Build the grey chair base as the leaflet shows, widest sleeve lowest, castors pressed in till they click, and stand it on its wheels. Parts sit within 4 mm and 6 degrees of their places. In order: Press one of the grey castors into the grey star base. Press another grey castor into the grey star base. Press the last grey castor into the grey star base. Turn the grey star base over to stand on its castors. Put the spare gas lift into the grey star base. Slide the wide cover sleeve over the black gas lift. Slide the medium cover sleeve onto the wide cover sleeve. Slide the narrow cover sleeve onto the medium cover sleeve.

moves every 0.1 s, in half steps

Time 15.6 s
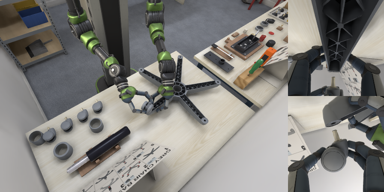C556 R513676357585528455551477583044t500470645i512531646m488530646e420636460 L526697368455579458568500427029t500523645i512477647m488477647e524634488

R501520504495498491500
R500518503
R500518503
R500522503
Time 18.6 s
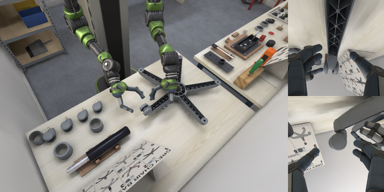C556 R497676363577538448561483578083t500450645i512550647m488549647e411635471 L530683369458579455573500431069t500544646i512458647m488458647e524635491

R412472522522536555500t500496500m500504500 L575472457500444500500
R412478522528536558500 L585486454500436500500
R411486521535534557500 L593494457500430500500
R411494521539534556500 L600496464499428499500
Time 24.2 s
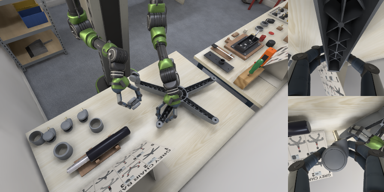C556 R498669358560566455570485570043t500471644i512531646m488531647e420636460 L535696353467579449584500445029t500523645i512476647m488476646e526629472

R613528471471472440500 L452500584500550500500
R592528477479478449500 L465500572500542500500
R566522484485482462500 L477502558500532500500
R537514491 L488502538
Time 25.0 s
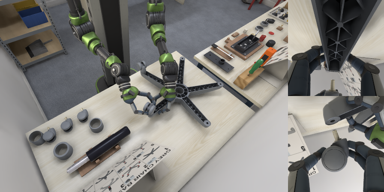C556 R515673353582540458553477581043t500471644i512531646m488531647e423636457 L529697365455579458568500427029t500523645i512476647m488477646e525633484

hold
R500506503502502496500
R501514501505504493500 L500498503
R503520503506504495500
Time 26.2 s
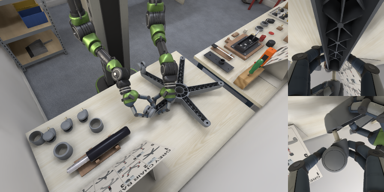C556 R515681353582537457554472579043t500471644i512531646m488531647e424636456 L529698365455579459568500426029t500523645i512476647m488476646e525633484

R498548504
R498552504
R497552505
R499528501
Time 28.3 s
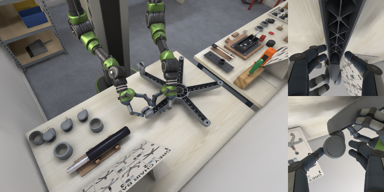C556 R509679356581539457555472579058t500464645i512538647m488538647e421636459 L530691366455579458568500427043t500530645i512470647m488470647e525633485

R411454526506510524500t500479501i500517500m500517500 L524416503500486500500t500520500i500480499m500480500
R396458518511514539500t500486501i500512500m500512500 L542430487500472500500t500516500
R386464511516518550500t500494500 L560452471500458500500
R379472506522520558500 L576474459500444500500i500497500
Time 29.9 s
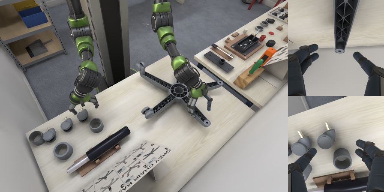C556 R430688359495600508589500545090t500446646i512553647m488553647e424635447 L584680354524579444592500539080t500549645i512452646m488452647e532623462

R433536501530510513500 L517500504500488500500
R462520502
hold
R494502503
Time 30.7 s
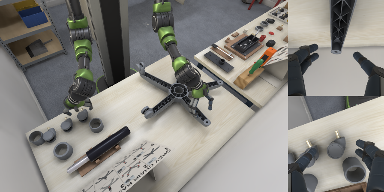C556 R424691359492598518591500542090t500446646i512553647m488553647e425634441 L586680354526579444591500542080t500549645i512452646m488452647e533622460

R501506501504500502500t500504500i500496500m500497500 L500506503t500495500i500504500m500504500
R501514501510500505500t500505500i500495500m500496500 L500516503500500497500i500505500m500505500
R501530499516500509500t500505500i500495500 L501532504499498496500t500495500i500505500m500505500
R501542499522500513500t500505500i500495500m500496500 L500546503500498494500t500495500i500505500m500505500
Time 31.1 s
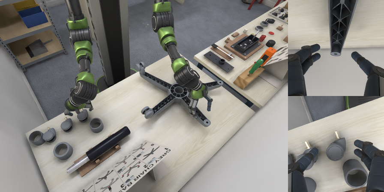C556 R424695359489596524591500542081t500451646i512548647m488549647e426634438 L586684354527578444590499543070t500544645i512457646m488457647e533622460

R501548499522500513500t500505500i500495500m500496500 L500554503499498496500t500495500i500505500m500505500
R500548500518500508500t500505500i500495500m500496500 L500554503499498496500t500495500i500505500m500505500
R500540503512500505500t500505500i500495500m500496500 L501546504t500495500i500505500m500505500
R500530503t500505500i500495500m500496500 L500536506t500495500i500505500m500505500
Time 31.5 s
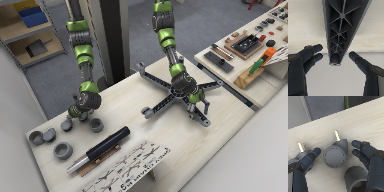C556 R424702359484593534591500542070t500457646i512542647m488545647e428631430 L586692354530578444590497544058t500538645i512462646m488463647e533620457

R500518503t500505500i500495500m500495500 L501524504t500495500i500505500m500505500
Rt500505500i500495500m500495500 L500514503t500495500i500505500m500505500
Rt500505500i500495500m500495500 Lt500495500i500505500m500505500
Rt500505500i500495500m500495500 Lt500495500i500505500m500505500
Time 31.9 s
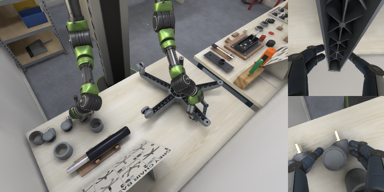C556 R424704359484592534591500542058t500463646i512537647m488539647e428631429 L586695354530578444590497544047t500532645i512468647m488468647e533619456

Rt500505500i500495500m500495500 Lt500495500i500505500m500505500
Rt500505500i500495500m500495500 Lt500495500i500505500m500505500
Rt500505500i500495500m500495500 Lt500495500i500505500m500505500
Rt500505500i500495500m500495500 Lt500495500i500505500m500505500
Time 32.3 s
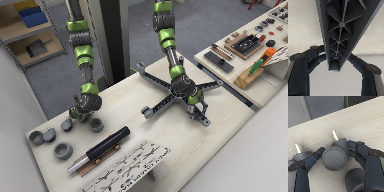C556 R424704359484593534591500542049t500468646i512532647m488534647e428631429 L586695354530578444590497544036t500527645i512473647m488473647e533619455

Rt500501500i500499500m500494500 Lt500495500i500505500m500505500
Rt500504499i500497499m500496499 Lt500499500i500505500m500501500
Rt500514497i500489498m500490498 Lt500492497i500506498m500506498
R500498503497500500500t500523493i500483496m500484496 L499498501500502500500t500483494i500512496m500513496
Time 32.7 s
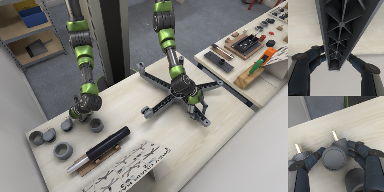C556 R424704359484593534591500542045t500470645i512531646m488532647e428631429 L586695354530578444590497544031t500524645i512476647m488476646e533619455

R500490503496500498500t500525491i500481495m500482495 L493498498500504500500t500476490i500517494m500518494
R500478503490500495500i500480495m500480495 L485500492500510500500i500517494
R504454502482500492500i500479495 L469500480500520500500i500518494m500518494
R511434503472498487500 L451500469503532500500
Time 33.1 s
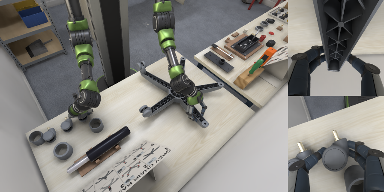C556 R424700359487595528591500542043t500471645i512531647m488532647e427632433 L583695352526578443593497537029t500523645i512476646m488477646e533619456

R534416505463496485500t500522493 L433500461503544500500
R558408505457492482500 L421500460501550501500
R588408502453488480500 L414502467501554501500
R608414500450486477500 L411502475501554501500
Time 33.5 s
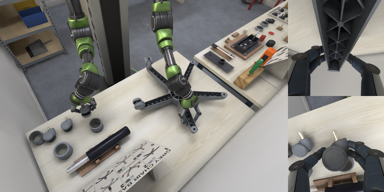C556 R434686359495600504589502546043t500471645i512531647m488532647e425635445 L570696346509579439599497511029t500523644i512476646m488477646e531620456

R623420500450484475500 L407502486500554500500
R628426499451482472500 L405500496500554500500
R632432497452482468500 L406502512500554500500
R635440497453482462500 L408502523501556501500
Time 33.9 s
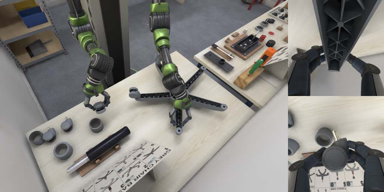C556 R455674357512597477584503554043t500471645i512531647m488532647e424636454 L554696344490579440598498480029t500523644i512476646m488477646e528624461

R638450498454480458500 L412502536500556503500
R640462498456478454500 L415502546501556501500
R643476495459478448500 L422504559501554501500
R645488494462476446500 L427502565501554501500
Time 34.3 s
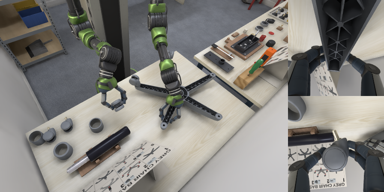C556 R479668356538582458577496563043t500471645i512531647m488532647e421636459 L540696351471579446587498451029t500523644i512476646m488477646e526628471

R645504494466476442500 L437502573500552503500
R643514492471474440500 L446502575500550503500
R641524492475474439500 L460502566501542501500
R631526493481474442500 L472500552501530501500
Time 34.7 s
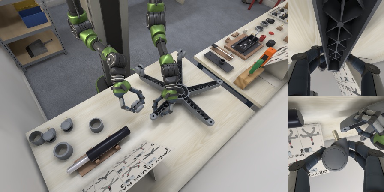C556 R503670354568557453565485575043t500471645i512531647m488532647e421636460 L531696362458579455572499430029t500523644i512476646m488477646e525632481

R605526494486478451500 L484500533501518501500
R577522496491484463500
R545514497
hold
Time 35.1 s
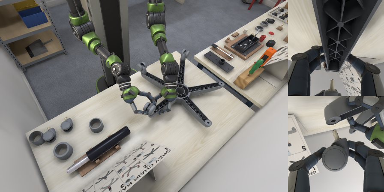C556 R515673353581540457554477581043t500471645i512531647m488532647e423636457 L529696364455579458568500426029t500523644i512476646m488476646e525633483

R506502500499498496500
hold
R499498501
hold
R499502501501502499500
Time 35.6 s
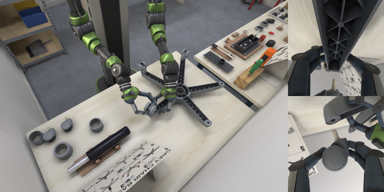C556 R516673353582539458553477581043t500471645i512531647m488532647e424636456 L529696365455579458568500426029t500523644i512476646m488476646e525633484

R498510504506504495500
R497516505509504492500
R497520505509504492500
R497520505506504495500
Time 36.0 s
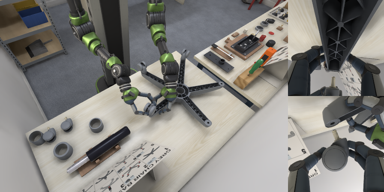C556 R516675354582538458554472579043t500471645i512531647m488532647e424636456 L530696365455579458568500426029t500523644i512476646m488476646e525633484

R498518504
R500516503
R499518501
R500520500
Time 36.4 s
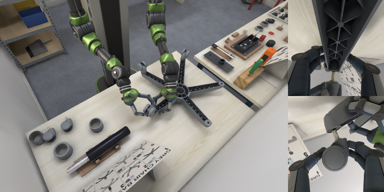C556 R515678354582538457555470578043t500471645i512531647m488532647e424636456 L530696365455579458568500426029t500523644i512476646m488476646e525633484

R500524500
R500530500
R499538501
R499540501
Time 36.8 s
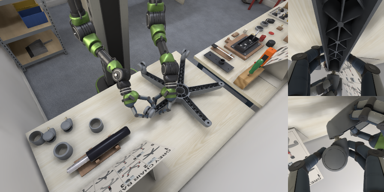C556 R516682354582537457555470578043t500471645i512531647m488532647e425636455 L530696365455579458568500426029t500523644i512476646m488477646e525633483

R499540501
R499534501501500501500
R498528504
R498512504i500478494
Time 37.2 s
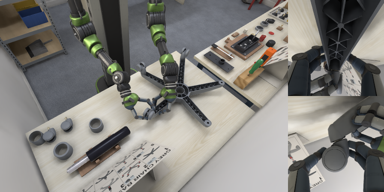C556 R516687353583537457554469578043t500472644i512532647m488532647e426636454 L529698365455579459568500426029t500524645i512477646m488477646e525633483

R498498504
R498486504
R498478504
R497478503
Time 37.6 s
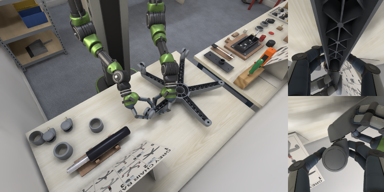C556 R516685354582538458554469578043t500472644i512531646m488532647e425636455 L530697365455579459568500427029t500523644i512477646m488477646e525633484

hold
Lt500479492i500519493
hold
hold
hold
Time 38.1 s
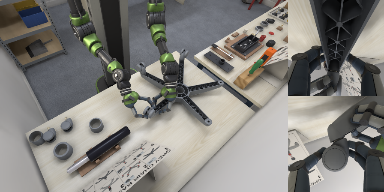C556 R516684354582538457555470578043t500472645i512531646m488532647e425636455 L529696365455579458568500427029t500523644i512476646m488476646e525633484

Rt500516496i500483496m500484496 Lt500484495i500514496m500514496
R494496503t500506499i500494499m500495499 L500498503t500495499i500505499m500505499
R490490507t500499500i500501500m500501500 L501494504t500501500i500499500m500499500
R478482512t500498500i500502500m500502500 L501488504t500502500i500498500m500498500
R459470520t500497500i500503500m500503500 L504468507499500499500t500503500i500497500m500498500
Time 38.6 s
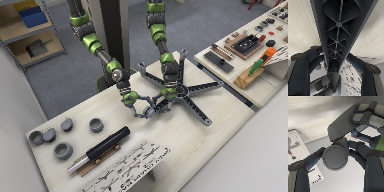C556 R514683354582538457555470578048t500470645i512533647m488535647e424636456 L529696365455579458568500427033t500524645i512474647m488474647e525633484

R439460525501502504500t500496500i500504500m500503500 L507444510t500504500i500497500m500497500
R417454524502504514500t500487500i500511500m500510499 L514424509497496497500t500512500i500489499m500488499
R401454516503508527500t500479501i500518500m500517500 L524416503499488499500t500520501i500482500m500481500
R385460504505512539500 L542430487500472500500t500519501i500483500m500482500
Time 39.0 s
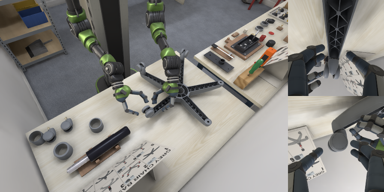C556 R503676357578544456558473577070t500457645i512544647m488545647e417636464 L531686366457579457569498428056t500536645i512463647m488463647e525634487

R373466493509516549500t500489500 L561450469500458503500m500489500
R366474486514518555500 L579472456500444503500t500506500
R361480482518518556500 L590486451501436501500
R359486481524518557500 L596492454501432501500i500499500
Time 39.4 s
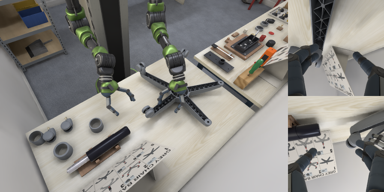C556 R481672356559566453570487570089t500446646i512552647m488553647e416636468 L543680360469579447586500449078t500549646i512453647m488453647e526633483

R359492481527518554500 L599494460500430500500
R361500480531518553500 L601496472499428499500
R361508480533516551500 L606496480499428499500
R362516478537516547500 L608498489499428499500
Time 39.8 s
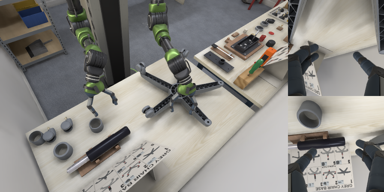C556 R461672353536584460578497563090t500446646i512553647m488553647e419636463 L558679354488579440598501481079t500549646i512453647m488452647e528630474

R361526477540514545500 L611498495499428499500
R364534477542514541500 L608500500499430499500
R364542477543514536500 L603502501501434499500
R367548477543514534500 L583502503501446499500
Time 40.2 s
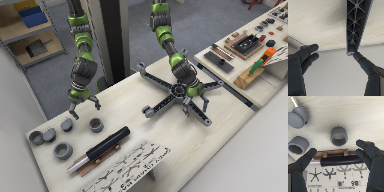C556 R436678349509598481583503556090t500446645i512553647m488553647e423636452 L578680353515579440597500525079t500549646i512453647m488452647e531626466

R368552479545512529500 L562500503500460500500
R374554479544512525500 L535500503
R381552481543510521500
R403542485535508515500
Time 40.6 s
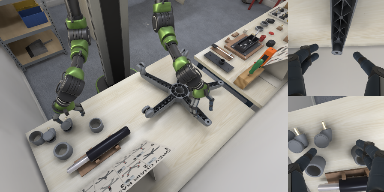C556 R415687346495600506586502551090t500446645i512553647m488553647e423634438 L586680353525579444591500541079t500549646i512453647m488452647e533622460

R430530490526506511500
R459516496
R482508500507502505500
hold
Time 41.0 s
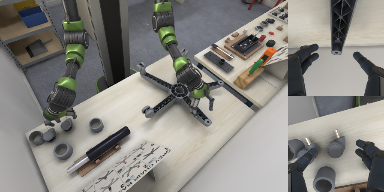C556 R405691345490598518587500549090t500446645i512553647m488553647e422631430 L586680353525579444591500541079t500549646i512453647m488452647e533622460

hold
L501498501
hold
hold
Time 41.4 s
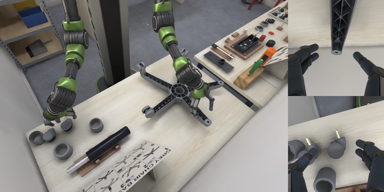C556 R405691345490598518587500549090t500446645i512553647m488553647e422631430 L587680353525579444591500541079t500549646i512453647m488452647e533622460

hold
L500498503
R500500503501500501500t500505500i500495500m500497499 L500502503t500495500i500504500m500505500
R501508501505500503500 L500510503500498497500
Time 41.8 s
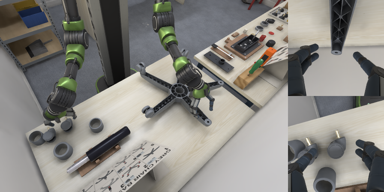C556 R405692345490598518587500549088t500447645i512552647m488552647e422631430 L587680353525579444591500541078t500548646i512453647m488453647e533622460

R501520501511500506500t500505500i500495500m500496500 L500522506t500495500i500505500m500505500
R501534499519502510500t500505500i500495500m500495500 L500536506499496496500t500495500i500505500m500505500
R503544500521502511500t500505500i500495500m500495500 L501548507496496496500t500495500i500505500m500505500
R503548500521500511500t500505500i500495500m500495500 L501554507496498496500t500495500i500505500m500505500
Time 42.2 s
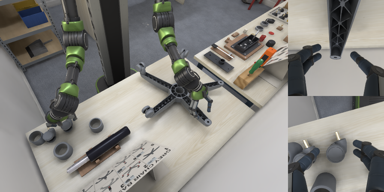C556 R405696345486595527588500548075t500454645i512545647m488547647e423629424 L587685354528578444590499543065t500541646i512459647m488460647e533622459

R503544503515500508500t500505500i500495500m500495500 L500550506t500495500i500505500m500505500
R501534501t500505500i500495500m500495500 L500540506t500495500i500505500m500505500
R500524503t500505500i500495500m500495500 L498530504t500495500i500505500m500505500
R500514503t500505500i500495500m500495500 L500518503t500495500i500505500m500505500
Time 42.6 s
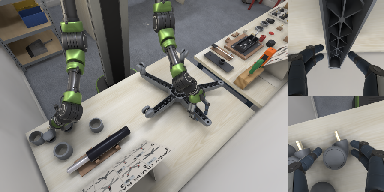C556 R405703345482593533588500548064t500460645i512540647m488541647e424626418 L587693354529577443590498543053t500536646i512465647m488465647e534620457

Rt500505500i500495500m500495500 L501510501t500495500i500505500m500505500
Rt500505500i500495500m500495500 Lt500495500i500506500m500505500
Rt500505500i500495500m500495500 Lt500495500i500506500m500505500
Rt500505500i500495500m500495500 Lt500494500i500506500m500505500
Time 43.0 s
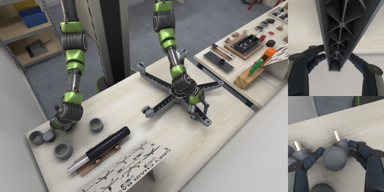C556 R405704345482593533588500548052t500466646i512534647m488536647e424626418 L587694354529577443590498543041t500530646i512471647m488471647e534620456

R501498501t500505500i500495500m500495500 Lt500494500i500506500m500505500
Rt500505500i500495500m500495500 Lt500494500i500506500m500505500
Rt500504499i500497499m500498499 Lt500499500i500506500m500505500
Rt500513497i500490498m500491498 Lt500501500i500501500m500502500
